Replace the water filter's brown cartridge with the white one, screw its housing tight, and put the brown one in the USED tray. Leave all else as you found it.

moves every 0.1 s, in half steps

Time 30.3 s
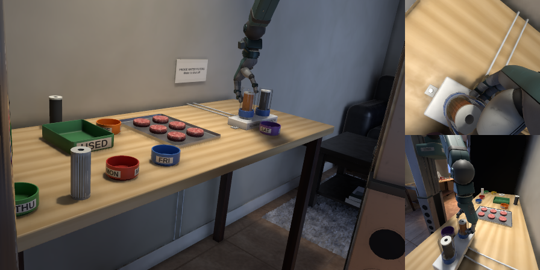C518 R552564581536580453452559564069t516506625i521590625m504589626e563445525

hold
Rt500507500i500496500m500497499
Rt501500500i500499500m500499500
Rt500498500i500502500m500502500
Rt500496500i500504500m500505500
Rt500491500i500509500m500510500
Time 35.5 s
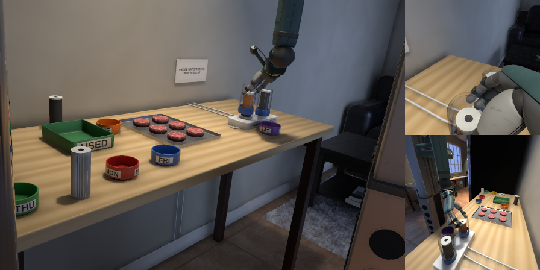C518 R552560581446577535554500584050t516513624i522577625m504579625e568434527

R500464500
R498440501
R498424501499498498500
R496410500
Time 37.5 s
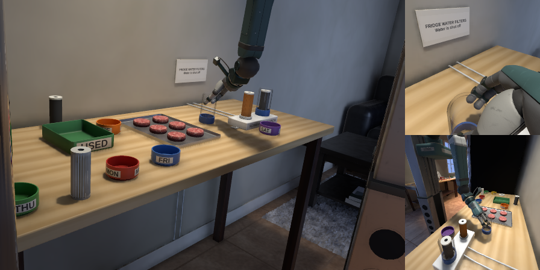C518 R516572577440578520531500595050t516513624i521577625m504579625e548448521

R502502499
hold
hold
Rt500519497i499488498m500492498
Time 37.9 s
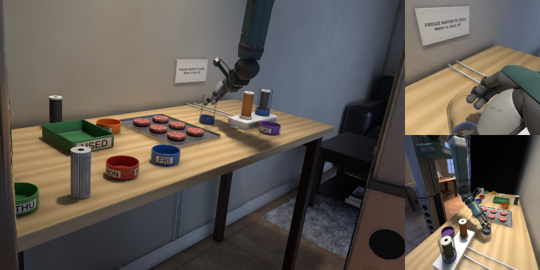C518 R516573577440578520531500595050t516513624i521577625m504579625e548448521

Rt500506500i500496500m500497500
Rt500499500i500501500m500501500
Rt500497500i500503500m500503500
Rt500496500i500505500m500505500
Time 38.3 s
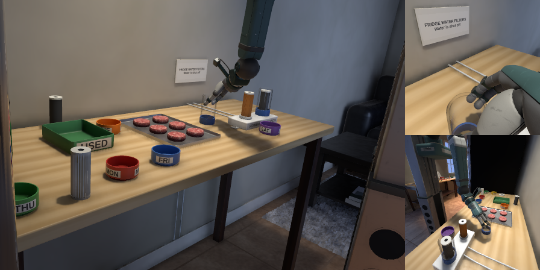C518 R516573577440578520531500595054t516510624i522579625m504580625e548448521

Rt500487500i500516500m500515500
Rt499489500i500513500m500512500
Rt499494500
hold
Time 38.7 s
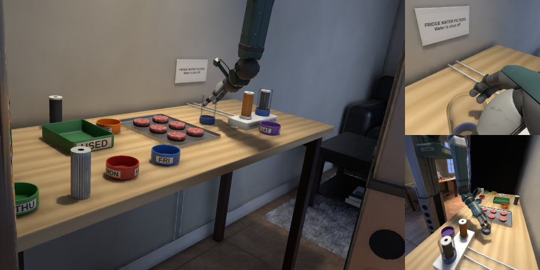C518 R516573577440578520531500595079t515500624i522594625m504593625e548448521

hold
R501498502
R504486500
R511468495
R522446493500504500500
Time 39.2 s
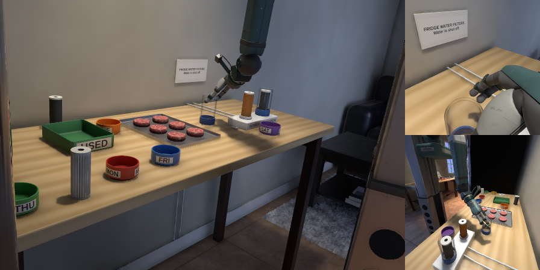C518 R518568576440578520532500595078t515500625i522594625m504593625e549444521

R533432493500506500500
R555432493500510500500
R574442493500514500500
R587454491501518502500
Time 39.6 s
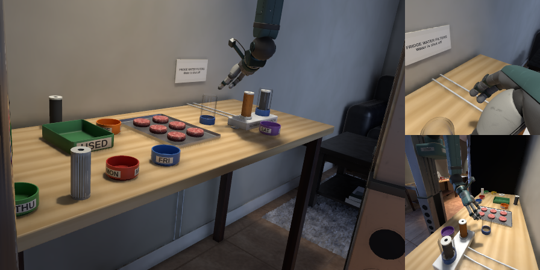C518 R531555575442577525540500592078t515500625i522594625m504593625e554430524

R596466493501520502500
R598480493500522500500
R598494493500522500500
R593512492500520500500
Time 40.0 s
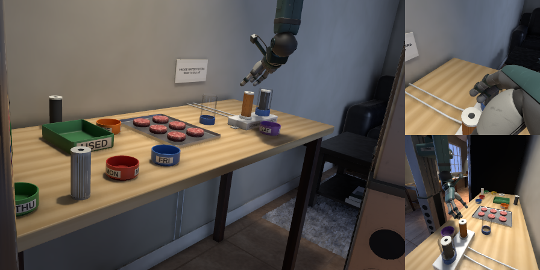C518 R552551573446577534554500584078t515500625i522594625m504593625e566425527

R582526494500518500500
R563526497500514500500
R544520498500510500500
R524510496
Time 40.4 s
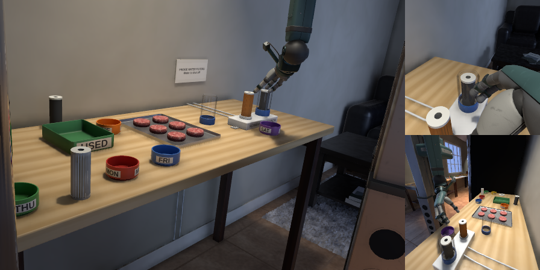C518 R564556573449577539561500579078t515500625i522594625m504593625e575429528

hold
hold
hold
R489512509500498500500t500511500i500489500m500489500
R476524518500494500500t500505501i499496501m500498500
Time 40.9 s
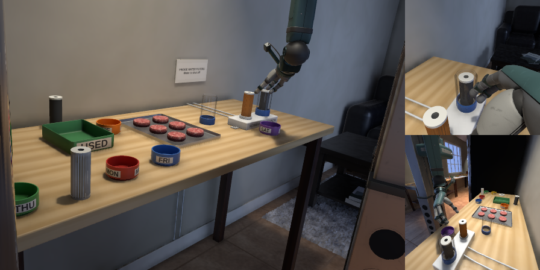C518 R563557573449577539561500579074t515502625i522591625m504591626e575431528

R460536526500492500500t500503500i500497500m500497500
R451544532500490500500t500502500i500497500m500495500
R455540529500492500500t500501499i500498499m500495499
R469528522500494500500t500502500i500497500m500495500
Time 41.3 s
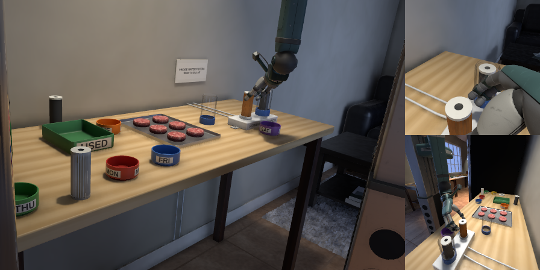C518 R554566579447577535556500583063t515507625i521585626m504584625e569439527

R483514511t500503500i500497500
Rt500504500m500499500
R500500500t500513499i500492499m500496499
Rt500502500i500498500m500498500
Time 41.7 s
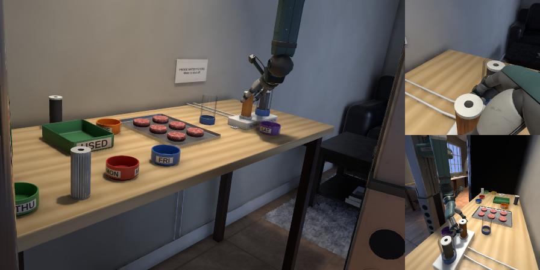C518 R552567581446577535554500584054t515512625i521581625m504582625e568442527

Rt500503500i500495500m500495500
Rt500503500i500495500m500496500
Rt500504500i500495500m500495500
Rt500504500i500495500m500495500
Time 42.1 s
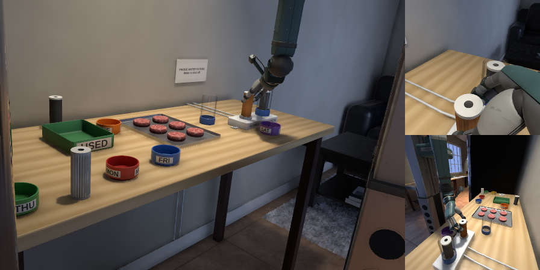C518 R552567581446577535554500584044t515517624i521575625m504577625e568442527

Rt500504500i500495500m500496500
Rt500504500i500495500m500495500
Rt500504500i500495500m500496500
Rt500504500i500495500m500496500
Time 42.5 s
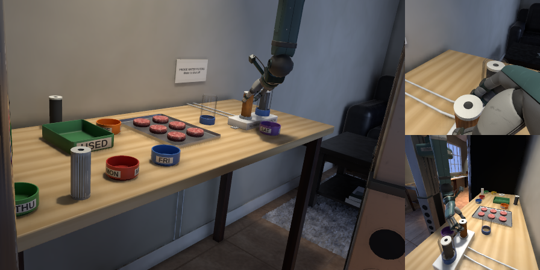C518 R552567581446577535554500584035t515521625i521570626m504571625e568442527

Rt500503500i500498500m500499500
Rt500510498i500495498m500498499
Rt501517496i499491497m500496498
Rt501519495i499489497m500495498
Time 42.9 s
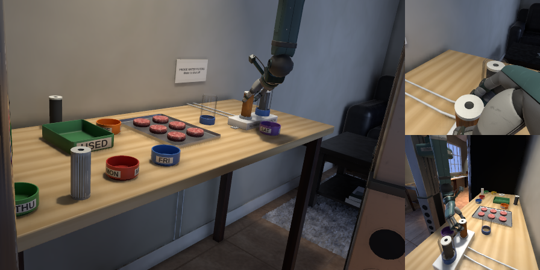C518 R552567581446577535554500584032t515523624i521569625m504571625e568442527

R500498500i499488497m500493498
R500488500t501512497i500491498m500495499
R500476500t501511498
R500464500
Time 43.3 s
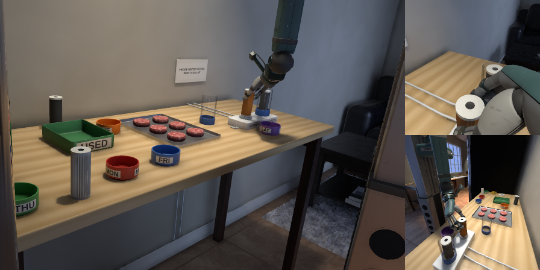C518 R552564581446577535554500584032t515523624i521569625m504571625e568439527

R500456500
R500460500
R498470501
R497482499
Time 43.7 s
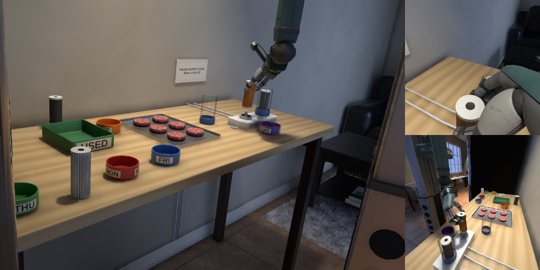C518 R552557581446577535554500584032t515523624i521568625m504570625e568431527

hold
hold
hold
R487494492500496500500
R473486480500494500500
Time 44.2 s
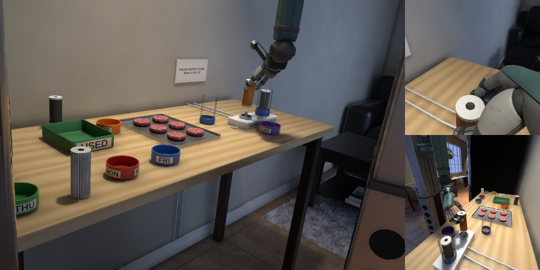C518 R551556580446577534554500584032t515523624i521568625m504570625e568430527

R452478467500488500500
R436472456500484500500
R424470449500482500500t502513497
R416472445500480500500t502514497m501495499
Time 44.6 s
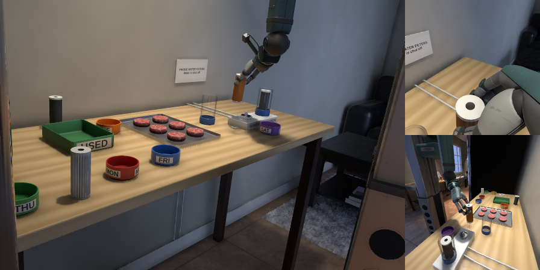C518 R539550571443577529545500589032t515523624i521568625m504570625e559424525

R411478441499478498500t502513497
R409484440497476499500t502515497i499491498
R408490438497476499500t502517496i499490498m500494498
R409494440500476500500t501515497i499491498m500495498
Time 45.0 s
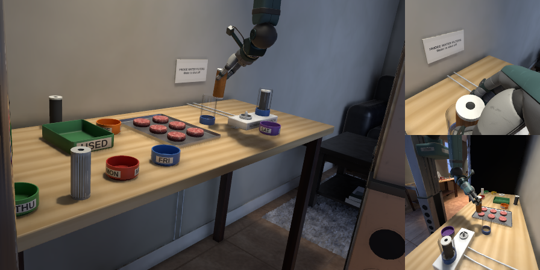C518 R521547558440578518529501596031t516523624i521568625m504570625e546420520

R410502439500476500500t501516496i499489497m500494498
R409506437499476498500t501514497i499491498
R409510437499474498500t501512497i500492498m500495499
R409512440499476498500t501514497i500491498
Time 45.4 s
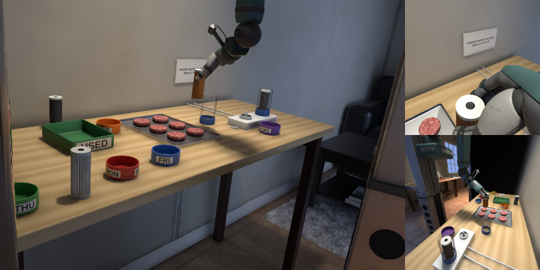C518 R502548545438579507511501599031t515523624i521568625m504570625e533420513

R409512440498476501500t502516496i500490497m501494498
R409510437500476500500t502518496i499488497
R411512436499476498500
R410512439499476498500i499489497
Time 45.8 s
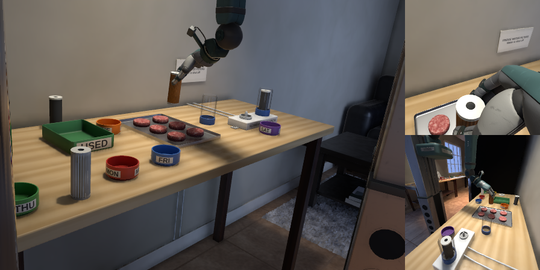C518 R483550532439579495494501600031t516523624i521568625m504570625e521423504

R410512439499476498500
R410512439500476500500
R410512439500478500500
R412512438500478500500
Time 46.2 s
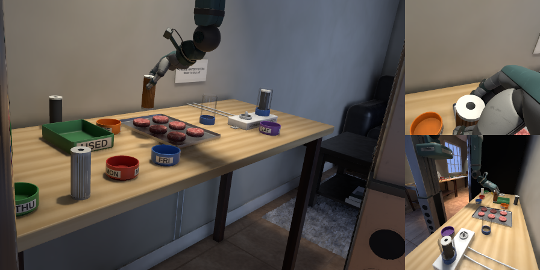C518 R464553519441579485477501597031t516523624i521568625m504570625e512426494

R412512438499478498500
R410512439499480498500
R412512438499480498500
R412510438500480500500
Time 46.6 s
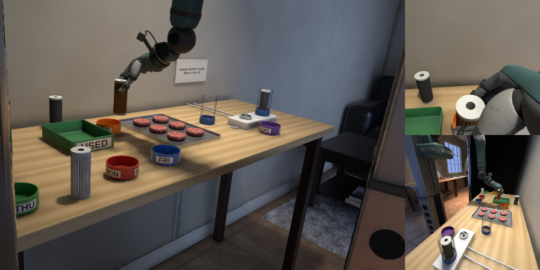C518 R446556506445580476462502593031t516523624i521568625m504570625e505429484

R412510438500482500500
R414516441500482500500
R426534448500486500500
R442554459500488500500
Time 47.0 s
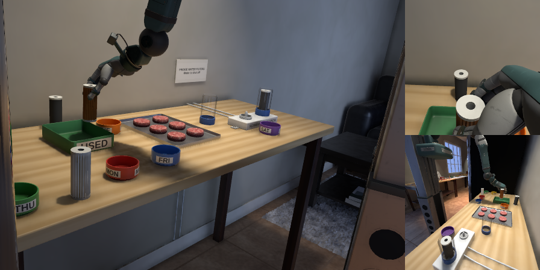C518 R428561493449581469451502587031t516523624i521568625m504570625e500437474

R468562476
R490556492500498500500
R501542502
R502528503
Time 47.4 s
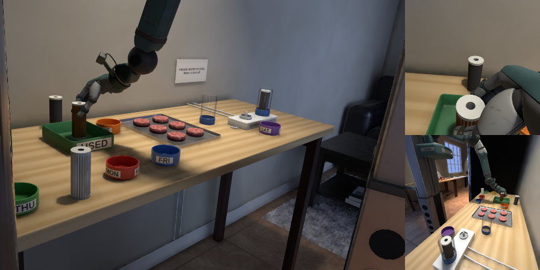C518 R424572490451581468448503585031t516523624i521568625m504570625e501451471

R501514502t500512498i500493499m500495499
R503506501
Rt500514497i500492498
hold
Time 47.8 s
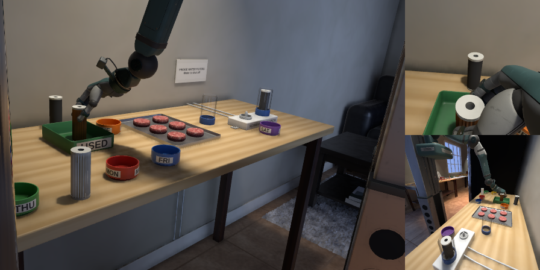C518 R424574490450581468448502586031t515523624i522568625m504570625e501453471

Rt501511498i499493499m500496499
Rt500504500i500498500m500499500
Rt500499500i500501500m500501500
Rt500497500i500503500m500503500
Rt500495500i500505500m500505500
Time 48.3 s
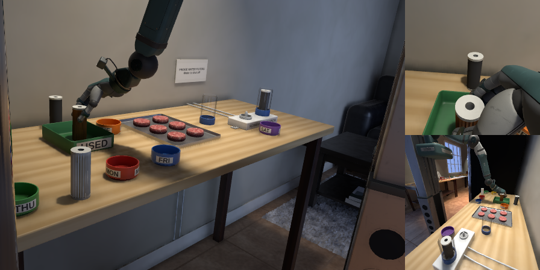C518 R424574490450581468448502586035t516520625i522570626m504571625e501453471

Rt500484500i500519500m500516500
Rt500481500i500522500m500519500
Rt500486499i499516499
hold
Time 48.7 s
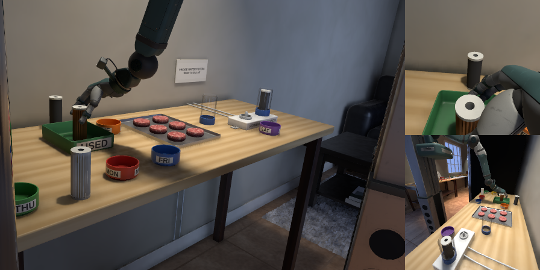C518 R424574490450581468448502586072t515503625i521591626m504590626e501453471

hold
R500496500
R505484504
R510466505500502500500
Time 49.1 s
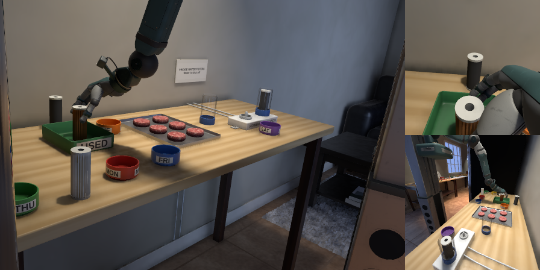C518 R424573490450581468448502586075t515502624i521592625m504592625e501451471

R520442501
R528428491
R535438458500496500500
R539460425498490501500
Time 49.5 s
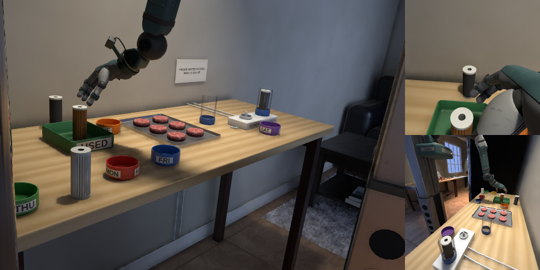C518 R430560487450580468448502586075t515502624i521592625m504592625e499435472

R541482405499486503500
R542498399499484503500
R543506398499484503500
R543510398498482501500
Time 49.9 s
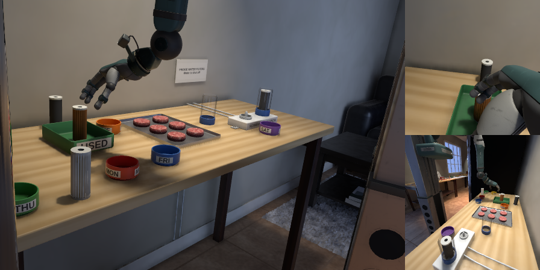C518 R439558467452579463439501580075t516502624i521592625m504592625e496431463

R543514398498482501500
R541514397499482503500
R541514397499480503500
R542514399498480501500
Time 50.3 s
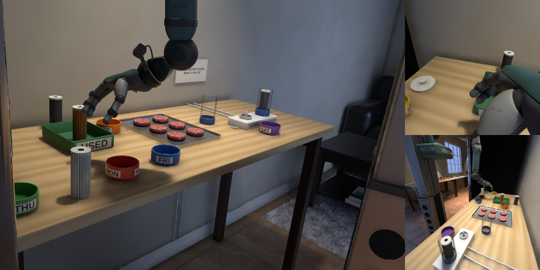C518 R449561446457579456429500571075t516502624i521592625m504592625e494433451

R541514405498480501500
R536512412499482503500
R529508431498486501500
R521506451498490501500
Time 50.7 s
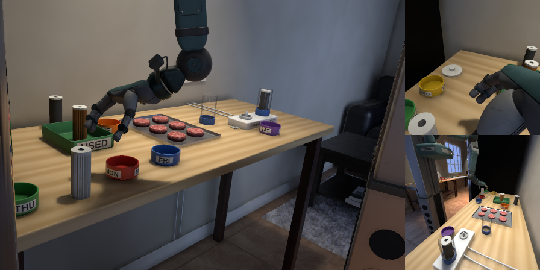C518 R457563429462578450421500561075t516502624i521592625m504592625e494437439

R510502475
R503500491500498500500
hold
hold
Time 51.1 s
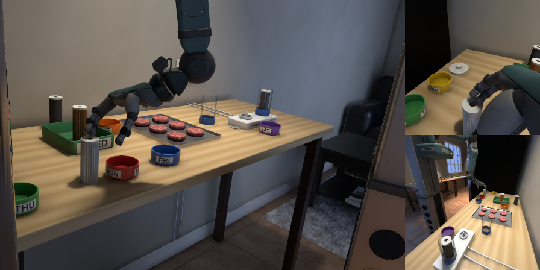C518 R458564425463578449419500559075t516502624i521592625m504592625e494437437

hold
R494496513500504500500t500507500i500493500m500495500
R485494529500508500500
R475498542500510500500t500507500i500494500m500495500
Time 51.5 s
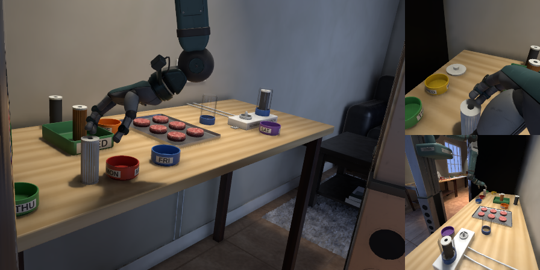C518 R457563428462578450421500561066t516506624i521587625m504588625e494436439

R467508545500510500500t499505500i500496500m500495500
R470534524t500502501m500499500
R476556496500500500500t500508500i500494500m500498499
R483556485500496500500t500503500i500497500m500499500
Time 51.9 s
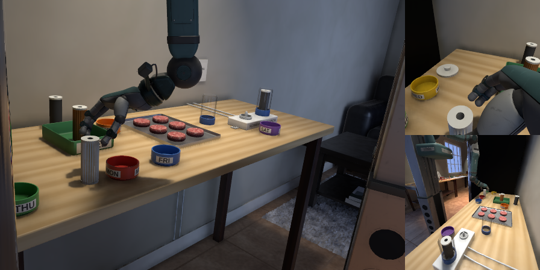C518 R450570433460578451423500564057t515511625i521582625m504585625e495443442

R488540489t500510499i500494500m500496500
R495520496t500497500i500502500m500498500
Rm500499500
R500500500
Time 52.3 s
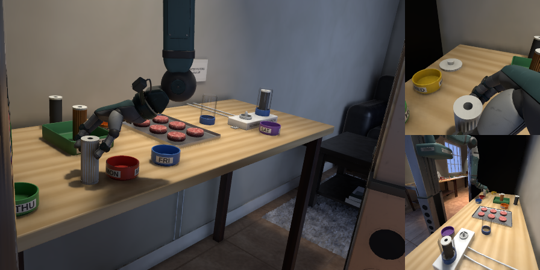C518 R449575431461578451422500563053t515514624i521581625m504582625e495448441

hold
Rt500505500i500495500m500495500
hold
Rm500495500
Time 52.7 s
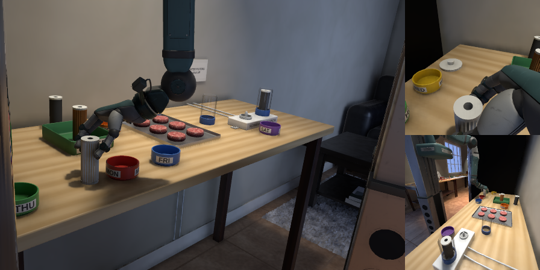C518 R449575431461578451422500563047t515516624i521577625m504578625e495448441

Rt500504500i500495500m500495500
Rt500504500m500495500
Rt500504500i500496500m500495500
Rt500504500i500496500m500495500
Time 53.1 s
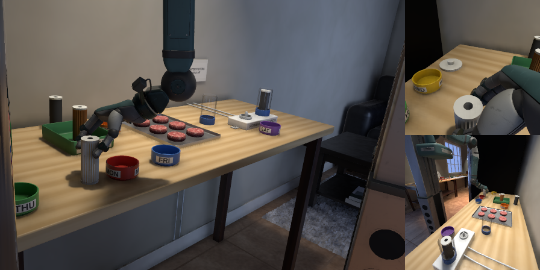C518 R449575431461578451422500563038t516520624i521573625m504572625e495448441

Rt500504500i501496500m500495500
Rt500504500i501496500m500495500
Rt499499500i500496500m499500500
Ri500496500m500501500
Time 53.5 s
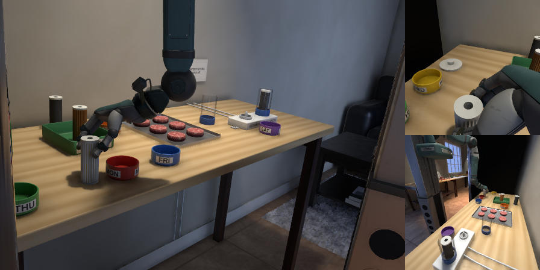C518 R449575431461578451422500563034t515520625i521568625m504570625e495448441

Rt500502499i500501500m500499499
Rt501511498i500498499m500496499
Rt501517496i499493498m500494498
Rt501520496i499489497m500493498
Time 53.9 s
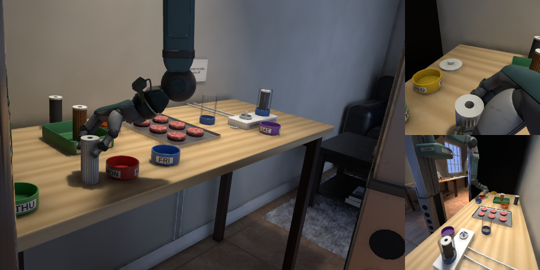C518 R449575431461578451422500563031t516523624i521568625m504570625e495448441

R500490500t501518496
R500478500m501492498
R500466500
R500462500
